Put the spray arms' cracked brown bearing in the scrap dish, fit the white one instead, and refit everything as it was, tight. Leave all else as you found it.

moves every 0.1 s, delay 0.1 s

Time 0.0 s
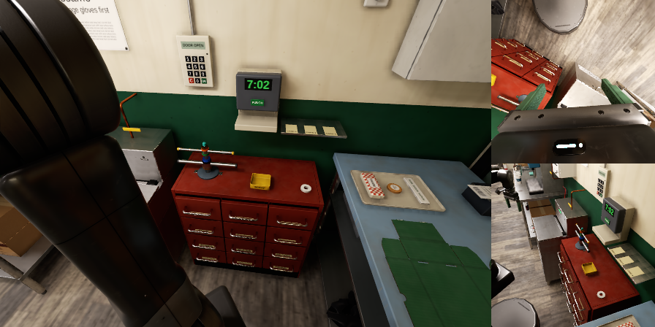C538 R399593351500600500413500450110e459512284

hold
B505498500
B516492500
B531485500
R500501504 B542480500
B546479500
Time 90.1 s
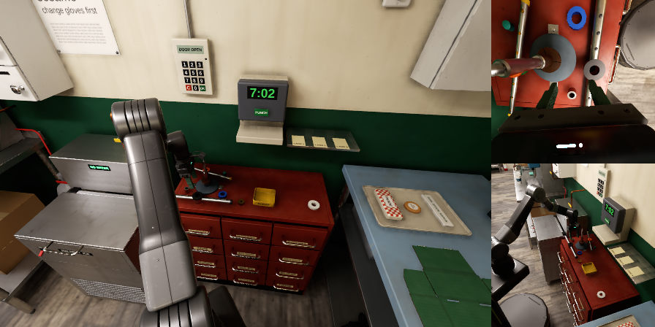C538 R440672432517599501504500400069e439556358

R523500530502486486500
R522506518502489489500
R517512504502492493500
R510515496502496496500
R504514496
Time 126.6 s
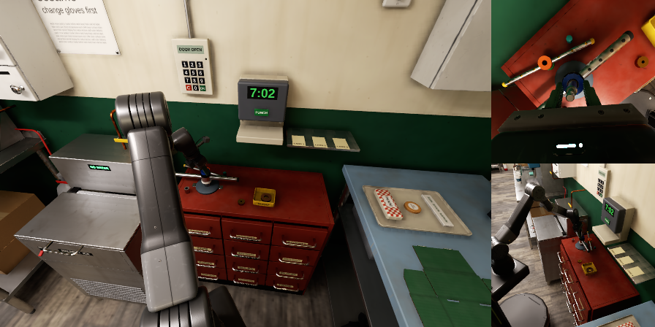C538 R451665441526594522564500423038e443553357

R500499500500556500500
R500499500500556500500
R501499500500556499500
R501499500500556499500
R501499500500556500500
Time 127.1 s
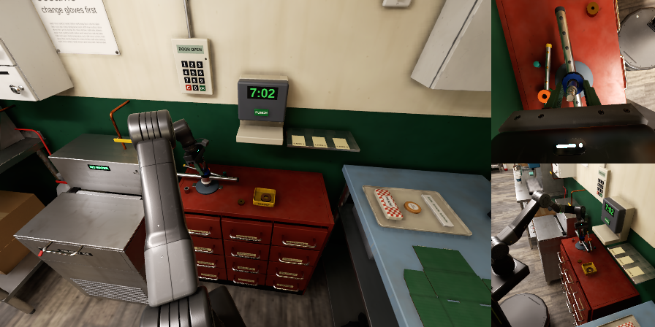C538 R451665442532594488466500406038e441569366

R501499500500557500500
R501499500500557500500
R501499499500556500500
R501499499500556500500
R501499499500556500500
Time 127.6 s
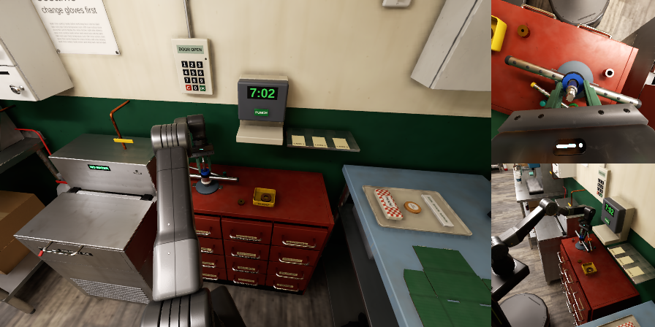C538 R451666442505594466401500483038e449580374

R501499499500556500500
R501499499500556500500
R500499498500556500500
R500499498500557500500
R500499498500557500500
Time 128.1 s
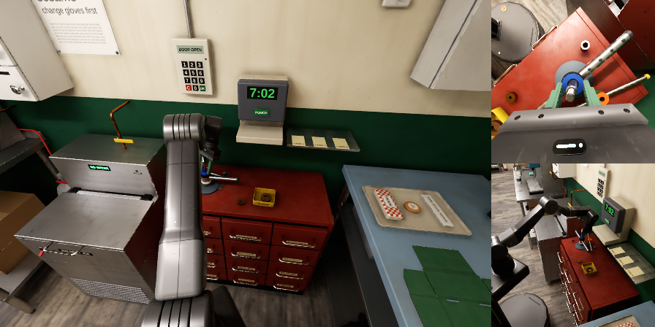C538 R452666442474594478436500577038e459570371

R500499498500556500500
R500499498500556500500
R499499498500556500500
R499499498500555500500
R499499498500553501500
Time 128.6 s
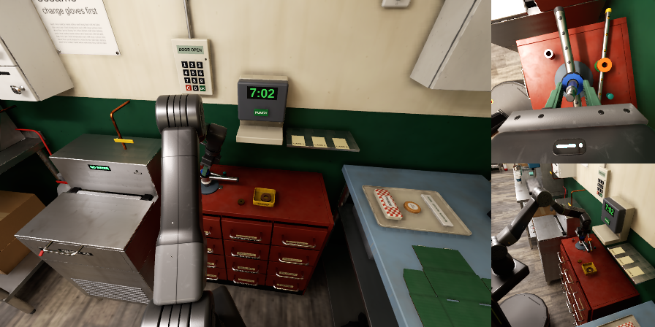C538 R452666442468594512535499594038e461554361

R499499498500549501500
R499499498500544500500
R499499499500533501514
R499499499500517501500
hold
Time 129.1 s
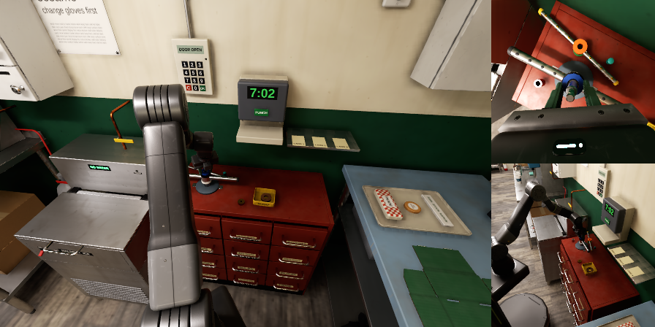C538 R452666442488594532593500537038e455547355

hold
hold
hold
R500499499500493500500
R501499499500478500500
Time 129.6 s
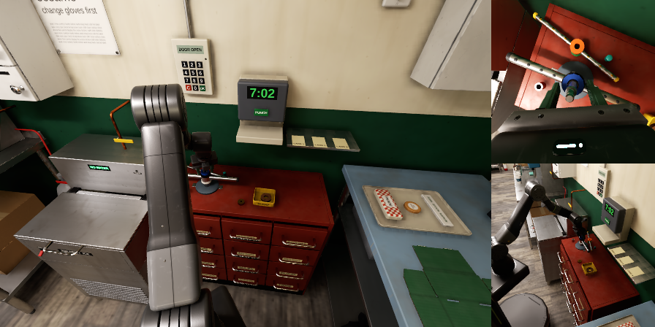C538 R451666442489594532595500533052e454547354

R501499499500463500500
R501499500500455500500
R500499500500450500500
R500499500500447500500
R500499500500445500500
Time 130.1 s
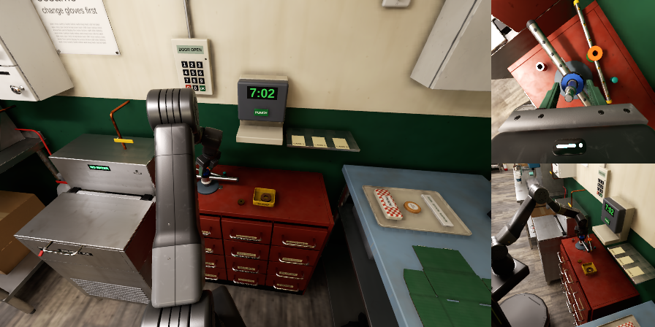C538 R452666442472594518554500584052e460551359

R500499500500444500500
R499499499500444500500
R499500499500444500500
R499500499500444500500
R499499499500445500500
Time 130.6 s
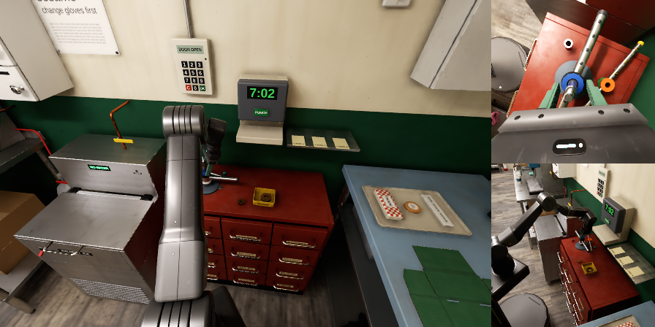C538 R452666442470594485456500590052e461566369

R499499499500445500500
R498499499500445500500
R498500499500445500500
R499499498500444500500
R499499498500444500500
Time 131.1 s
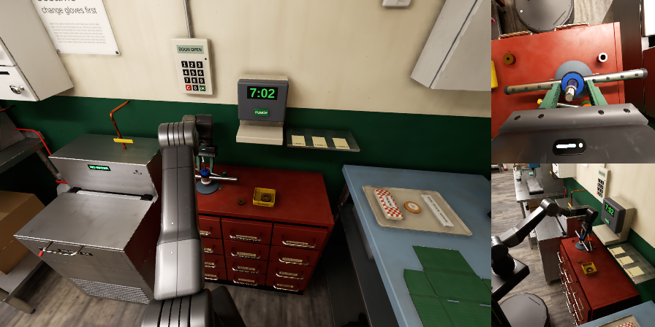C538 R451666442497594466400500508052e452580374

R499499498500445500500
R499499498500445500500
R499499498500444500500
R499499498501444500500
R499499498501445500500
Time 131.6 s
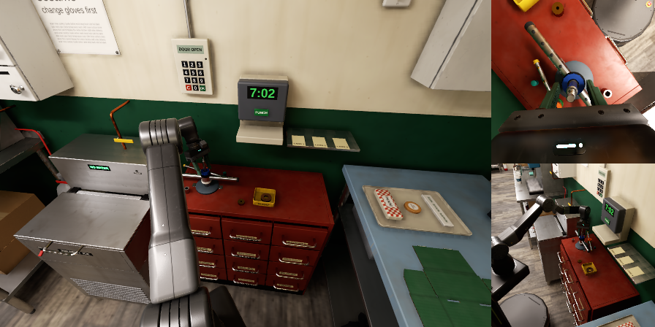C538 R451666442528594480442499418052e442573369

R500498498500447500500
R500499498500453500500
R500499498501463500460
R500499498501480500460
R500499499500494500460
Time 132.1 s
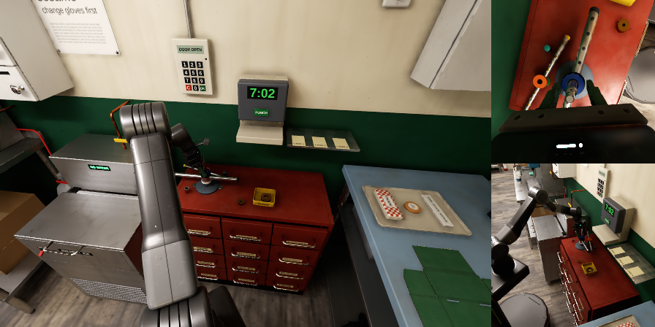C538 R451666442533594510528500404052e441559360

R500500499500500500460
R500500499500501500490
R500500499500501500490
R500500499500500500490
hold
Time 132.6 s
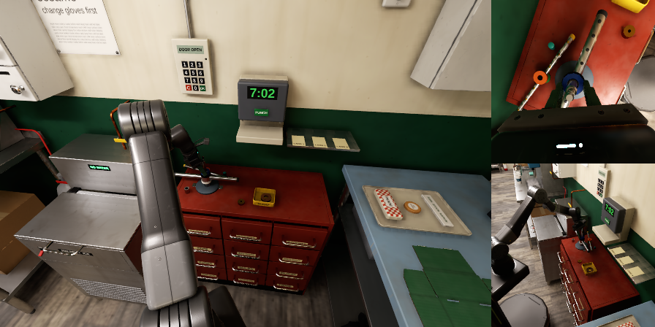C538 R451666442532594512533500406038e441558360

hold
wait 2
R500500499500517500500
R500500500500534500500
R500500500500546500500
R501500500500552500500
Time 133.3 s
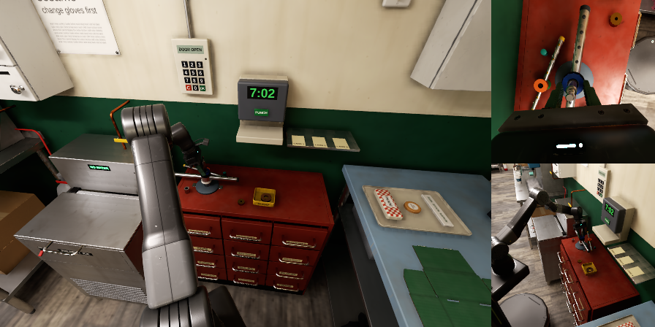C538 R451666442534594501501500400038e440562362

R501500500500555500500
R501500500500556500500
R501500500500556500500
R501500500500556500500
R501500499500556500500
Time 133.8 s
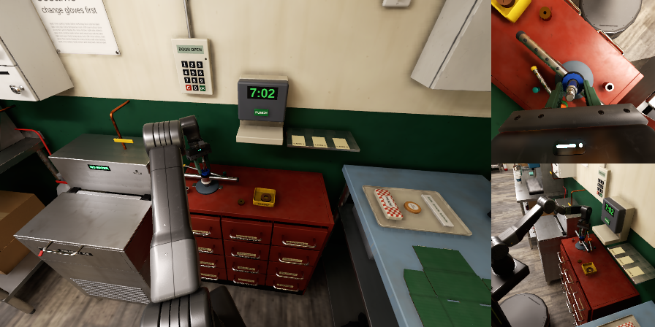C538 R451666442518594471415500447038e444577372

R501500499500556500500
R501500499500556500500
R501500499500556500500
R501500498500556500500
R501500498500556500500
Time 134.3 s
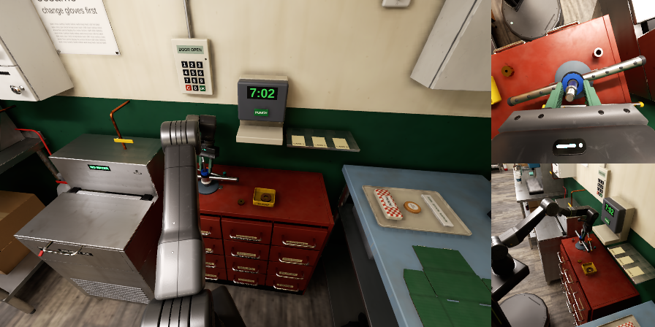C538 R452666443485594470411500545038e455577374

R500500498500555500500
R500500498500555500500
R500500498500556500500
R500500498500556500500
R499500498500555500500
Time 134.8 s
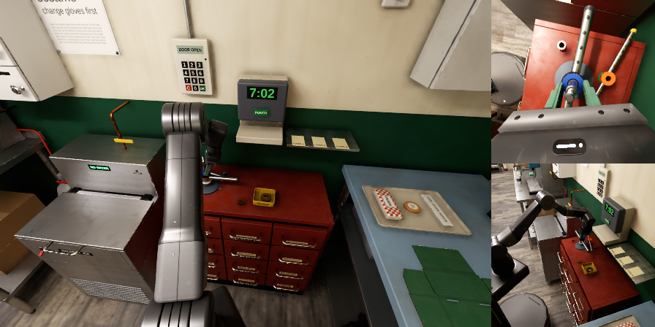C538 R452666442466594498494500600038e462561367

R499500498500554500500
R499500498500553500500
R499500498500551500500
R499500498500546500500
R499500499500540500514
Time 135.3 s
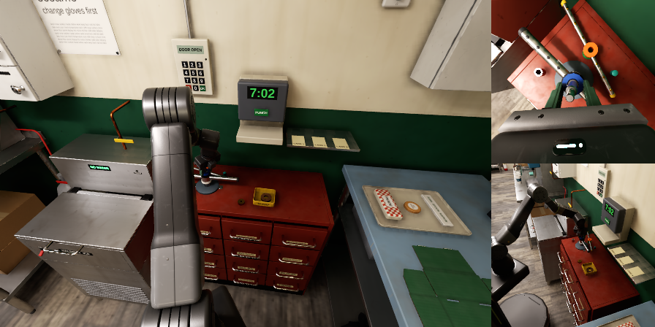C538 R452666442480594527580500560038e458549357

R499500499500526500500
R499500499500510500500
R500499499500502500500
R500498499500499500500
R500499499500487500500
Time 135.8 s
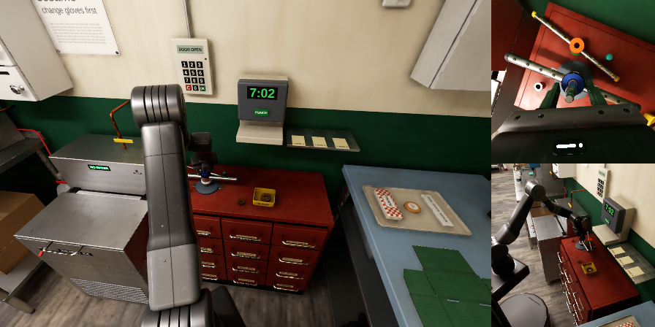C538 R452666441489594532595500532052e454547355

R501500500500471500500
R501499500500459500500
R500499500500452500500
R500499500500448500500
R500499500500446500500
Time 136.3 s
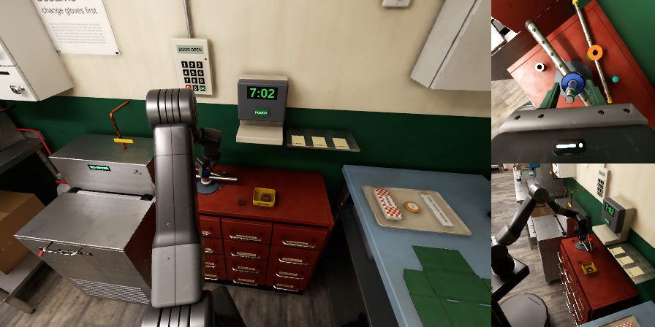C538 R452666442472594519556500583052e459550358

R500498500500445501500
R500499500500444501500
R499500500500444500500
R499500499500444500500
R499499499500445500500
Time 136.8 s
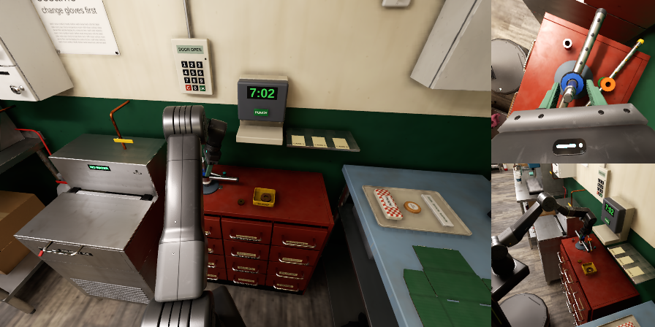C538 R452666442469594486458500591052e461564368

R499499499500445500500
R498499499500445500500
R498500499500444500500
R499500498500444500500
R499499498500445500500
